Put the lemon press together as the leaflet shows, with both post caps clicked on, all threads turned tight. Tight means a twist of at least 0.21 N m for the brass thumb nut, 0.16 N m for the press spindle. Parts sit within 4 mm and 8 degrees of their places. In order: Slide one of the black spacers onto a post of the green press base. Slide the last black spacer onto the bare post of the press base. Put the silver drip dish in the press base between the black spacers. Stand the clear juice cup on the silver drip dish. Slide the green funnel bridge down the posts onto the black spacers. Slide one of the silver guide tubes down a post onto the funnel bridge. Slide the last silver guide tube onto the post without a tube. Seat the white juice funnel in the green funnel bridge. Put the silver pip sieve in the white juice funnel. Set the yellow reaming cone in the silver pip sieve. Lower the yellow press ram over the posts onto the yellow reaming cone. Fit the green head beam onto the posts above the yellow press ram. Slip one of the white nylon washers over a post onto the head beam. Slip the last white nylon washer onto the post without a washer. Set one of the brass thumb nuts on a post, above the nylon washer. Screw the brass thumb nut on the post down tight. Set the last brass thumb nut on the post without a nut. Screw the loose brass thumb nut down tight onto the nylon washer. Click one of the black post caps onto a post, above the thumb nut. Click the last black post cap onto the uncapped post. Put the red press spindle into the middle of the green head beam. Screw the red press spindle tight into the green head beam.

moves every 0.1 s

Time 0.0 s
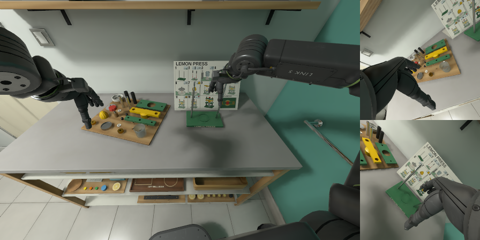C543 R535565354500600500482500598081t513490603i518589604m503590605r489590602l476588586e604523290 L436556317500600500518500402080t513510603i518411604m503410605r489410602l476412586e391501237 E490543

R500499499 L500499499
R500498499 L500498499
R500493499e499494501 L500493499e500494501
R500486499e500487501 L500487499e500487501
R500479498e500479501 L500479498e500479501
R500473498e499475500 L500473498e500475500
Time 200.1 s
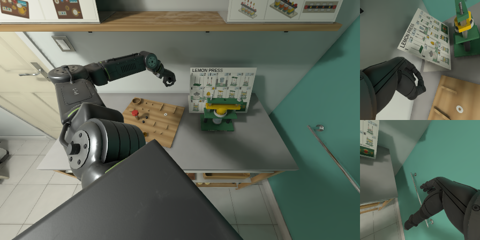C552 R624563266500600500575500567081t513490603i518589604m503590605r489590602l476588586e606520174 L484608398502600499422501437000t515466590i516457592m505464561r492466554l482467549e416556330 E548552

L480519478500481501500m500500498
L482528481500479501500t500501500i500500499
L486532485500479501500t500508502i499491501m500500501r500500501l500500501e490500489
L489533489500479500500t499514501i498484500m500500502r500500502e496496496
L491534491500478500500t499514500i498483500e501490503
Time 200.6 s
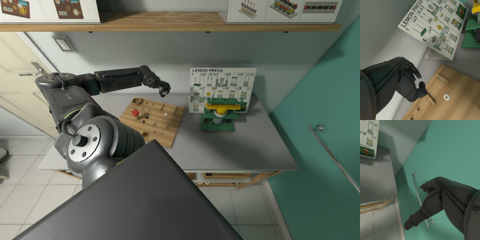C552 R625562266500600500575500567081t513490603i518589604m503590605r489590602l476588586e606520174 L477621392501600499446500416008t514475591i515446592m505464561r492466555l482467549e410558324 E548552

L493535492500478501500t499510499l500500501e506490508
L494535493500478501500e511491513
L495536494501478501500m500500501e516494517
L496537496501478500500e520496520
L497540496501478500500e526498523
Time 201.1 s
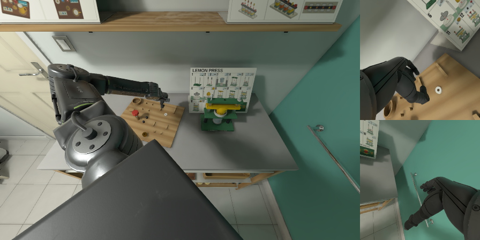C552 R625562266500600500575500567081t513490603i518589604m503590605r489590602l476588586e606520174 L475638389500600500476500403019t513482590i514438591m505464562r492466555l482467550e415554329 E548552

L498541497500479500500e530502525
L499538498500484500500e530505522
L499532498500489500500e525508516
L500521498e517508510
L500510498500497500500
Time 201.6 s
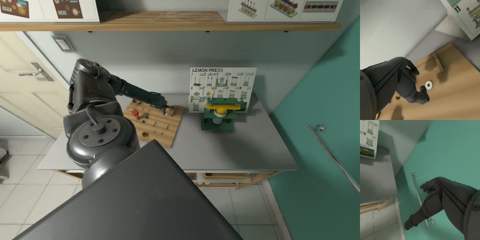C552 R624562266500600500575500567081t513490603i518589604m503590605r489590602l476588586e606520174 L474652389500600500495500400019t513482590i514438591m505464563r492466555l482467550e426556337 E548552

hold
hold
hold
L500503499
L500508499
L499513499
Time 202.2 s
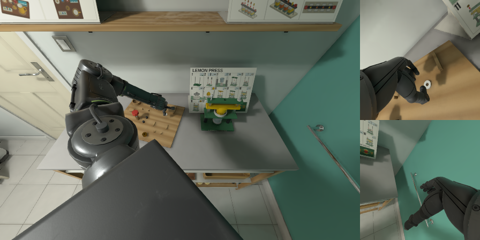C552 R625562266500600500575500567081t513490603i518589604m503590605r489590602l476588586e606520174 L475654389500600500496500400019t513482590i514438591m505464563r492466555l482467550e427557338 E548552

L500514499
L500513499
L500511499
L499508499
L499506499
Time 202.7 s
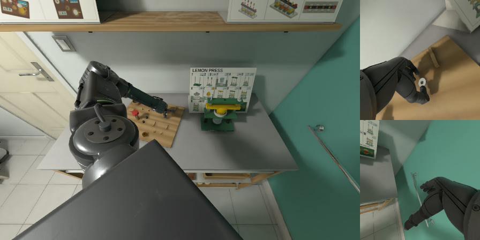C552 R624562266500600500575500567081t513490603i518589604m503590605r489590602l476588586e606520174 L474660389500600500496500400019t513482590i514438591m505464563r492466555l482467550e431559340 E548552

L500504499
L500503499
hold
hold
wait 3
Lt501495500i500505500
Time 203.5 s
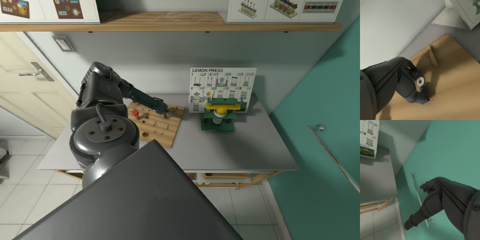C552 R624562266500600500575500567081t513490603i518589604m503590605r489590602l476588586e606520174 L474661389500600500496500400019t513482590i514438591m505464563r492466555l482467550e432560341 E548552

hold
hold
Li500505500
Lt500499500i500505500
Lt500499500i501505500
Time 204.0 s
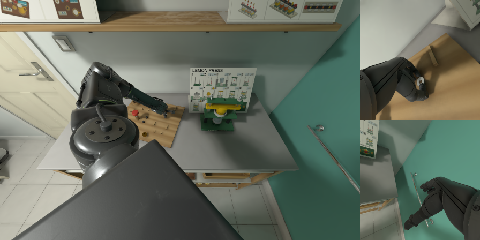C552 R624562266500600500575500567081t513490603i518589604m503590605r489590602l476588586e606520174 L474661389500600500496500400010t514477590i515446592m505464563r492466555l482467550e432560341 E548552

Lt500497500i500505500
Lt500497500i500505500
Lt500500499i500501499
Lt501497498i501503497m500500498r500500499l501500499
Lt501496498i501504497m500500497r500500497l501500498
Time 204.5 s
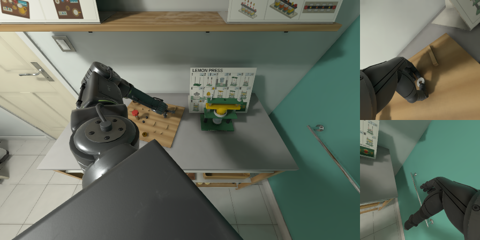C552 R624562266500600500575500567081t513490603i518589604m503590605r489590602l476588586e606520174 L474661389500600500496500400008t514477590i515448592m505464562r492466555l482467550e432560341 E548552

L500500499t500495498
L500501499m500500497l500500498
Lm500500497r500500498l500500498
Lr500500498
Lm500500497r500500498l501500498
hold
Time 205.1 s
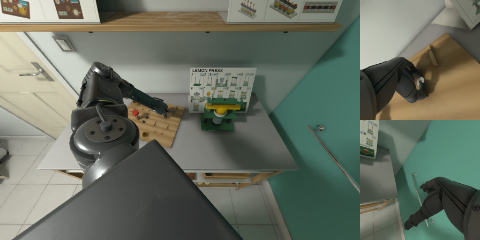C552 R625562266500600500575500567081t513490603i518589604m503590605r489590602l476588586e606520174 L475662389500600500496500400008t515476590i515447592m506464556r492467551l483467546e432560341 E548552

Lr500499498l500499498
Lm500499498
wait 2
L499496499
L499491499501500501500r500499499l500499499
L504483498501501500500
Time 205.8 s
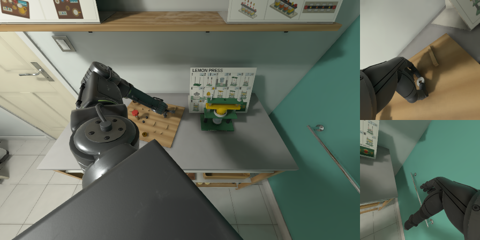C552 R625562266500600500575500567081t513490603i518589604m503590605r489590602l476588586e606520174 L474661389500600500496500400008t515476591i515447592m506463554r492466549l482466544e431559340 E548552

L511475496
L523466493500503498500
L534460491499504498500
L541456490499505497500
L543455489499505497500
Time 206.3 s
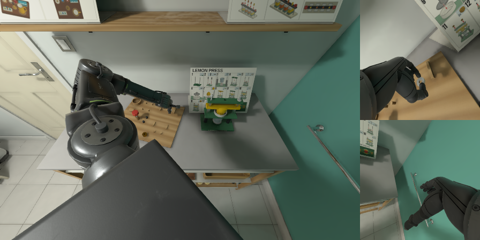C552 R625562266500600500575500567081t513490603i518589604m503590605r489590602l476588586e606520174 L485646386502600500492500400008t515476591i515447592m506463554r492465548l482465543e428556339 E548552

L544455488499505496500
L544456488499506496500
L544456488499506496500
L545457488500506496500
L545457488500506496500
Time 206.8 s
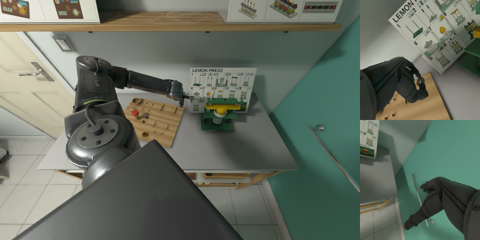C552 R624562266500600500575500567081t513490603i518589604m503590605r489590602l476588586e606520174 L503628382507600498485500401008t515476591i515447592m506463554r492465548l482465543e430553340 E548552

L546457487499506496500e520491511
L545458487499506496500e523489512
L546458487499506496500e526488513
L546459488499505496500e530488511
L546460488500505496500
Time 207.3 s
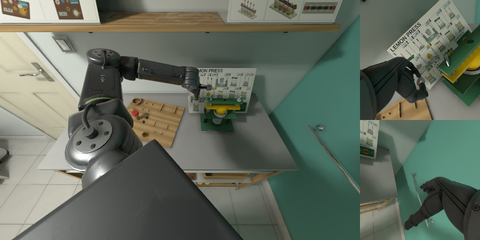C552 R624563266500600500575500567081t513490603i518589604m503590605r489590602l476588586e606520174 L526609376513599496475500403008t515476591i515447592m506463554r492465548l482465543e440549345 E548552

L543464488500504497500
L539471489500504498500
L528485492
L516499495500501499500
L506505497
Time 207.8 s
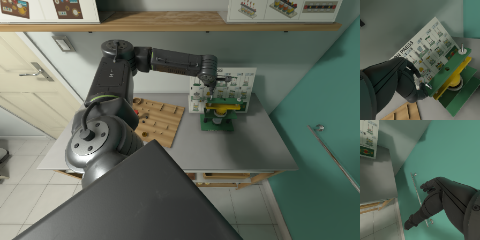C552 R624562266500600500575500567081t513490603i518589604m503590605r489590602l476588586e605520174 L541598372515599495470500404008t515476591i515447592m506463554r492465548l482465543e451545348 E548552

L501503498500500499500
hold
hold
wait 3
L499500500
hold
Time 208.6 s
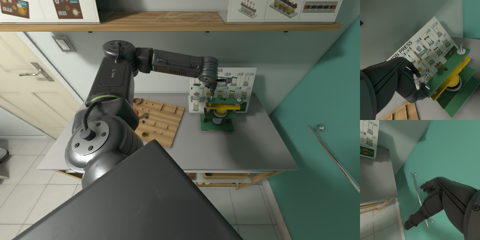C552 R624562266500600500575500567081t513490603i518589604m503590605r489590602l476588586e605520174 L542599372516599495470500404008t515476591i515447592m506463554r492465548l482465543e452546348 E548552

L499500499
hold
hold
L500500499501500503500
L501501498502500507500
L502502498503500509500
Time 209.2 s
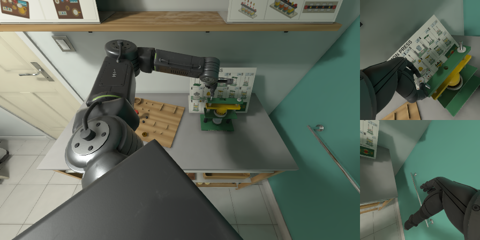C552 R624562266500600500575500567081t513490603i518589604m503590605r489590602l476588586e606520174 L542600372511599497470500404008t515476591i515447592m506463554r492465548l482465543e453546349 E548552

L501504498
L500505499
L499505499500500501500
L499505499
L499506499
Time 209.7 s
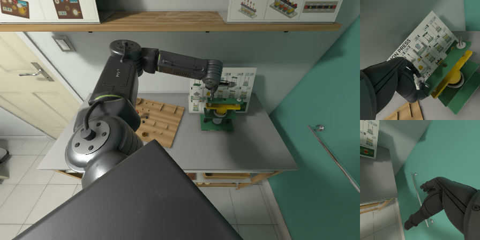C552 R624562266500600500575500567081t513490603i518589604m503590605r489590602l476588586e606520174 L542602372507600498470500404008t515476591i515447592m506463554r492465548l482465543e456546349 E548552

L499505499
hold
hold
hold
L499499499500500499500
L499501499499500495500
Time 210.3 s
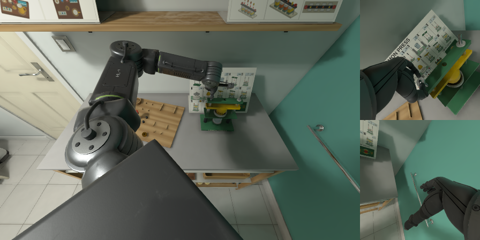C552 R624562266500600500575500567081t513490603i518589604m503590605r489590602l476588586e605520174 L542603372508600498470500405008t515476590i515447592m506463554r492465548l482465543e456546349 E548552

L499504500497500491500
L498505500496500487500
L497506500496500487500
L497506500497500488500
L498506499497500491500
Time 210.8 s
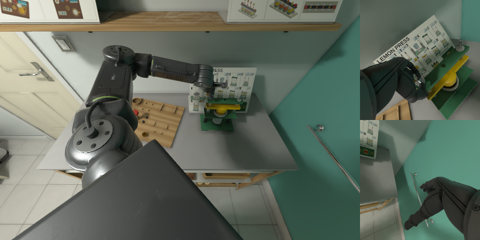C552 R624562266500600500575500567081t513490603i518589604m503590605r489590602l476588586e606520174 L542606372525597492470500405008t515476590i515447592m506463554r492465548l482465543e450549348 E548552

L499506499e496501500
L499505499e500500500
L499505499500500499500e501499501
L499505499
L499505499
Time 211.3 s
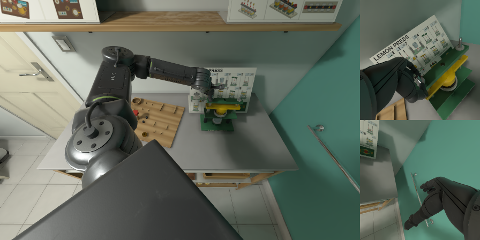C552 R624563266500600500575500567081t513490603i518589604m503590605r489590602l476588586e605520174 L542609372528596491470500405008t515476590i515447592m506463554r492465548l482465543e448550348 E548552

L499505499
L499504499
hold
hold
hold
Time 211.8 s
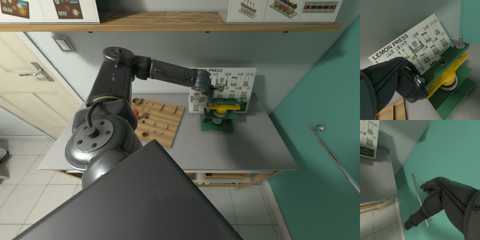C552 R624563266500600500575500567081t513490603i518589604m503590605r489590602l476588586e606520174 L542610372528596491470500405008t515476590i515447592m506463554r492465548l482465543e449550348 E548552

L500498499t500498499i501504498
Lt500499500i500502500
Lt500501500i500499500
L499498499t500502500i500498500
Lt500503500i500497500
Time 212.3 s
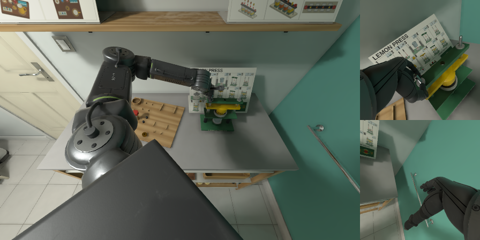C552 R624563266500600500575500567081t513490603i518589604m503590605r489590602l476588586e606520174 L542610372528596491470500405010t515477591i515446592m506463554r492465548l482465543e449550348 E548552

L499497499t499506501i499493500m500501503r500501502l500500501
L499487499t499507500i499492500m500500505r500501504l500500503
L499475499t499505500m500501506r500501503l500501503
L499470499m500500505l501503503
L499473499r500500502l501502503
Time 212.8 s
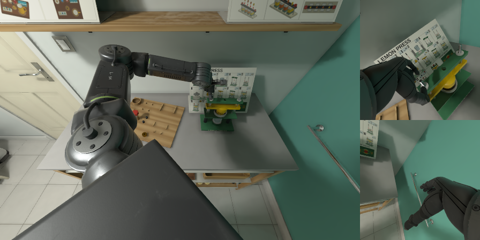C552 R624563266500600500575500567081t513490603i518589604m503590605r489590602l476588586e606520174 L542602372528596491470500404021t513484591i514438592m506464561r492466552l482467547e447548347 E548552

L500482499m500500502l500501503
hold
Lr500500502l500500501
Ll500500501
hold
Lr500500501
Lt500501503i499497504m499500504
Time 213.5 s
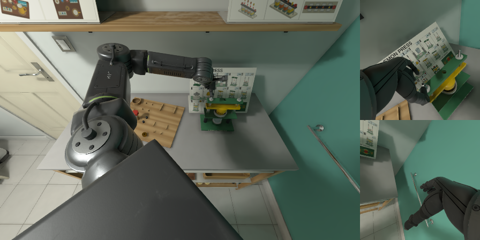C552 R624563266500600500575500567081t513490603i518589604m503590605r489590602l476588586e606520174 L542599372528596491470500405021t513484591i514438592m505464562r492466555l482468550e447547347 E548552

Lt501508510i501488511m499497519
Lt502518513i502479512m499479536
Lt502522509i504478507m500458537
Lt499517503i505488502m501451523
Lt498509500i504496500m501468507
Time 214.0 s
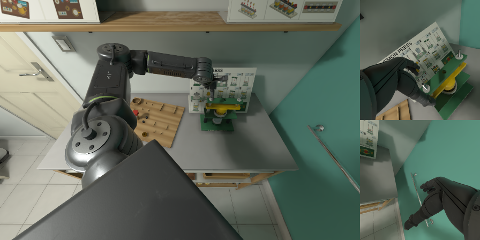C552 R624563266500600500575500567081t513490603i518589604m503590605r489590602l476588586e606520174 L542599372528596491470500405078t514507604i518413604m505421605r492466555l482468550e447547347 E548552

Lt498505499i503498500m501483500
hold
hold
hold
L486502498500501501500t500495501i500503501m500504500
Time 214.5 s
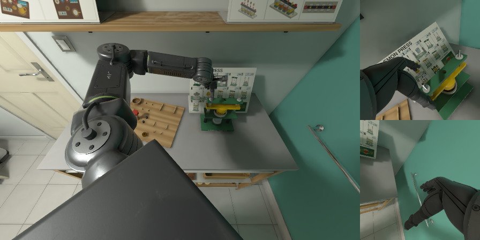C552 R624563266500600500575500567081t513490603i518589604m503590605r489590602l476588586e606520174 L542599372528596491470500405080t513511603i520411604m505411605r492466555l482468550e447547347 E548552

L471506496501501502500t500493502i500501501m500503501
L456514494501502502500t500489503i500504501m500505501r500500499l501499499
L447521492501503503500t499495500r499500500l501500500
L443525491502504504500t500492500i500508500m500508500
L442527490502504505500t500493499i500507499m500511500r500500501
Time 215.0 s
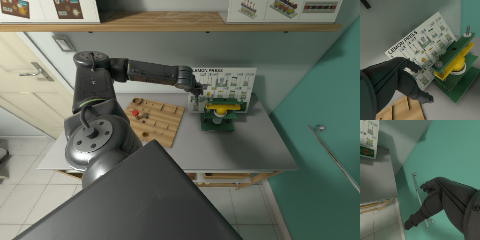C552 R624562266500600500575500567081t513490603i518589604m503590605r489590602l476588586e606520174 L522607370524597493466501406066t513499605i520420607m505419606r491466555l482467550e431550341 E548552

L443527489502505505500t500491500i500506499m500511500
L443527487502505505500t500491499i500508499m500512499
L443527486502505505500t500497500i500510500m500505500
Re500500500 L443527485502505505500t500497500i500504500m500505500e463503464
L443527485502505506500t500498500i500504500e466502463
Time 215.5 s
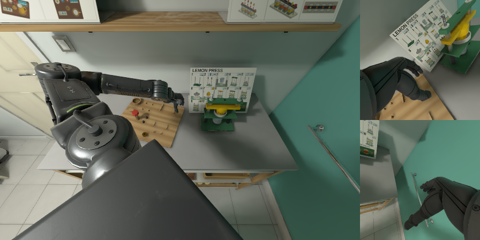C552 R625562266500600500575500567081t513490603i518589604m503590605r489590602l476588586e606520174 L496619364516599495459502409046t513490605i520431606m505432605r492466556l482468550e412552327 E548552

L444526484502505506500t500496500i500501500r500500499e470502462
L444526483502505506500t500499500i500502500r499500500
L444526482502505505500t500498500i500502500m500502500r499500500
L444526480502505505500t499500500i500501500m500500499r500500501
L444526480502504505500m500499500
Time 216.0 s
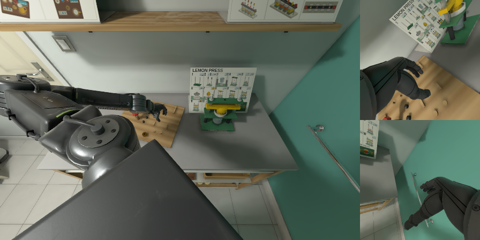C552 R625562266500600500575500567081t513490603i518589604m503590605r489590602l476588586e606520174 L471631357507600497452501412041t513488605i520433606m505434605r491466556l482468550e400550309 E548552

L445526479502504505500m500499500
L446527478502504505500
L448527478501504504500
L453527479501503504500r500500499
L466526484
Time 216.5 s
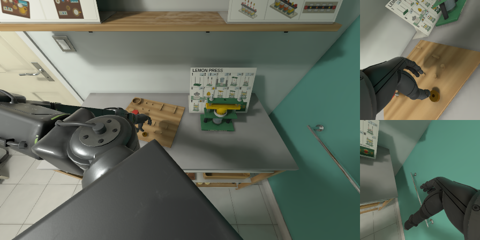C552 R625562267500600500575500567081t513490603i518589604m503590605r489590602l476588586e606520175 L450642349502600500447501415042t512488605i520433606m505433605r492466556l482468550e394548295 E548552

L480523489t501500500
L491515495
hold
hold
hold
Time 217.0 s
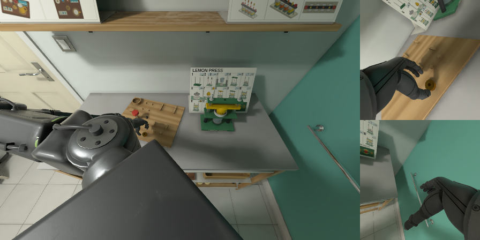C552 R625562267500600500575500567081t513490603i518589604m503590605r489590602l476588586e606520175 L445648347500600500447500415042t513488605i520433606m505433605r492466555l482468550e393552292 E548552

L501504499
L501509499
L500514499
L500515499
L500515499500501501500
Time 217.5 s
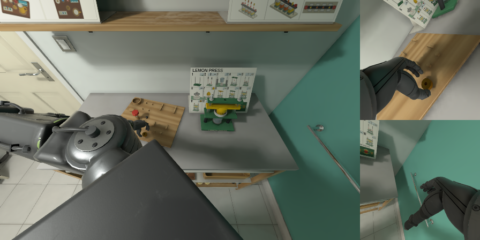C552 R625562267500600500575500567081t513490603i518589604m503590605r489590602l476588586e606520175 L445653347500600500447500415042t513488605i520433606m505433605r492466555l482468550e393556292 E548552

L499513499t500497500i500503500m500503500
L498510500501500501500t500492500i500509500m500508500e504501513
L499506500t500493500i500507500m500507500e506489524
L500503499500500499500t500494499i500503499m500503499l500500499e506487523
Lt500499500i500502500m500502500l500499500e504492514
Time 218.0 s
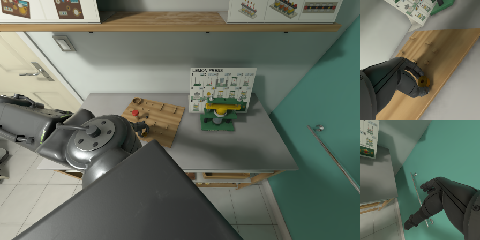C552 R625562267500600500575500567081t513490603i518589604m503590605r489590602l476588586e606520175 L445657347499600501447500415028t513481605i520441605m505440605r492466555l482468550e395556298 E548552

Lt500496500i500505500m500505500
L500499499500500500500i500504500m500504500
L500499498t500499500i500501500m500502500
Lt500493498i500502499m500501499
L500498499t501488496i499505498m500504498r500500498l500500498
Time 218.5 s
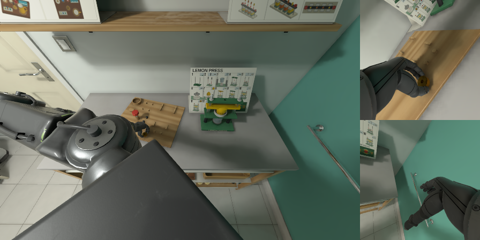C552 R625562267500600500575500567081t513490603i518589604m503590605r489590602l476588586e606520175 L445657347500600500446500416025t513480605i520442605m505443605r492466555l482467550e395555300 E548552

L503487502500499500500t501484496i499508498m500506498
L508473506t501486496r500500497
L519461513500497500500m500507498l501500498
L530455520500496500500r500500498
L539454524500495500500r500500498l501500498
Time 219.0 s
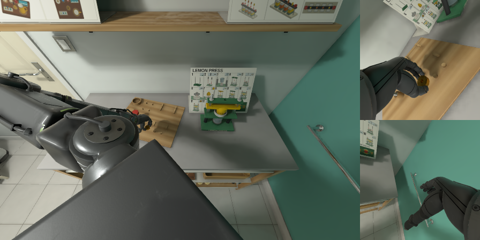C552 R625562267500600500575500567081t513490603i518589604m503590605r489590602l476588586e606520175 L452643353500600500450500413023t513478604i520443605m506443605r492466552l483467547e398545305 E548552

L543455525500495500500
L546457524500495500500r500500498l500500498e514489523
L547458522500494500500
L549458521500494500500i499508498r500500498l500500498
L550459520501494500500
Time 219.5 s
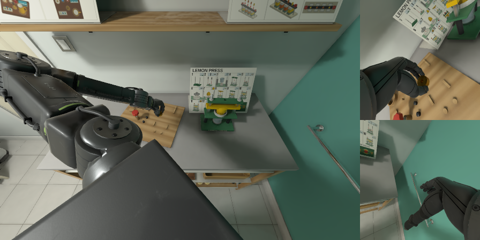C552 R625562266500600500575500567081t513490603i518589604m503590605r489590602l476588586e606520174 L473625363499600499458499409023t513478604i520443605m506443605r492467549l482467544e404540315 E548552

L552461519501494500500
L553463518501493499500
L555464517500493499500t502487497r500499499l500499499
L556465515500493500500
L557466514500493500500
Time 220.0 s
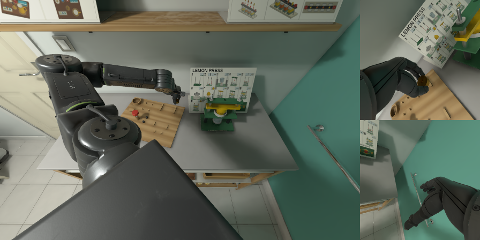C552 R625562266500600500575500567081t513490603i518589604m503590605r489590602l476588586e606520174 L497609371500600499468499405023t513478604i520443605m506443605r492466548l482466543e415548330 E548552

L557468512501493500500
L554473509501493500500r499499499l500499500
L549478506501494500500e549508528
Re500498501 L548480504500494499500e550489525
Re499498501 L552479504501494499500e556470523
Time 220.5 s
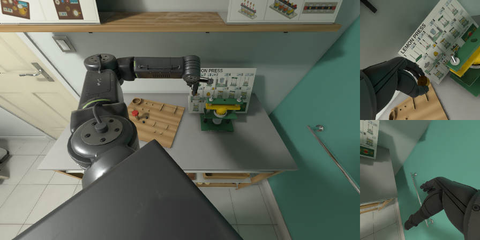C552 R624563266500600500575500567081t513490603i518589604m503590605r489590602l476588586e606520174 L521599375500600498478499403023t513478604i520443605m506443605r491465547l482465543e436553343 E548552

L557477504501493500500e565462520
Re501503501 L561477504502493501500e569461514
L564479501501493500500e572464507
L565483498501494500500e574465499
L566486494501494499500e575466492
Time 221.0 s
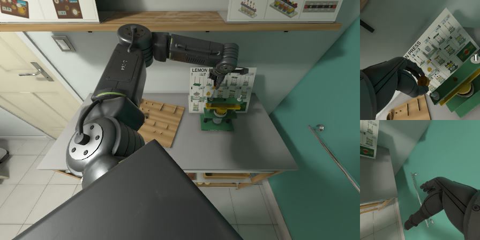C552 R624562266500600500575500567081t513490603i518589604m503590605r489590602l476588586e605520174 L548590376499600499488499401023t513478604i520443605m506443605r491465547l482465543e466536349 E548552

L566491491501495499500e577468484
L565496489501495499500e576476478
L563502487501495499500e572492476
L555508486500496499500e562507478
L539515489e544516485
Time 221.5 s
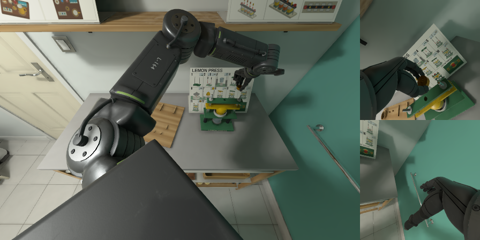C552 R624563266500600500575500567081t513490603i518589604m503590605r489590602l476588586e605520174 L575590372499600500496500400023t513478604i520443605m506443605r491465547l482465543e498528341 E548552

L521518492500499499500e526515491
L508513496
hold
hold
hold
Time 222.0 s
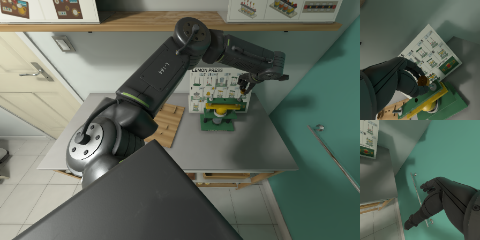C552 R624562266500600500575500567081t513490603i518589604m503590605r489590602l476588586e605520174 L579594371499600500496500400023t513478604i520443605m506443605r491465547l482465543e504532338 E548552

hold
L498500499
L497501499500500499500
L496502499
L497503500
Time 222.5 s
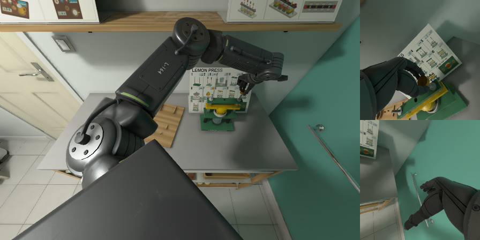C552 R624562266500600500575500567081t513490603i518589604m503590605r489590602l476588586e605520174 L579595371500600500496500400023t513478604i520443605m506443605r491465547l482465543e503532339 E548552

L498505500
L498505499
L499506499
L499506499
L499506499
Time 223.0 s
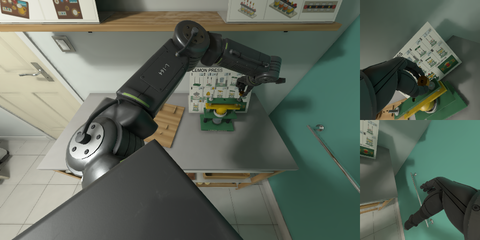C552 R624562266500600500575500567081t513490603i518589604m503590605r489590602l476588586e605520174 L579598371500600500496500400023t513478604i520443605m506443605r491465547l482465543e504533339 E548552

L498505499
L498505499
L498505500
L499505500
L499505500
